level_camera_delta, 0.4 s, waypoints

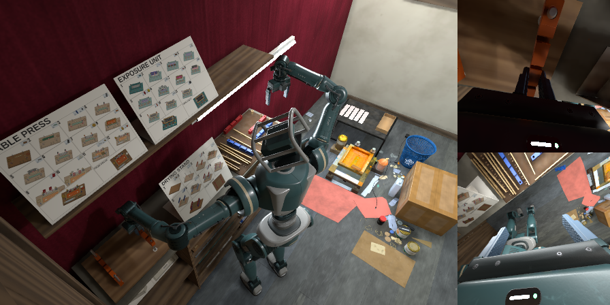R 244 932 1225, 0 100 0, 84 0 54, 110. L -462 1319 668, -1 100 0, 63 0 77, 19. Base. Camera 1430, -1 74 67, 100 1 0

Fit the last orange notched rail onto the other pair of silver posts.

R500500500 L500554500501501499482 B500500500
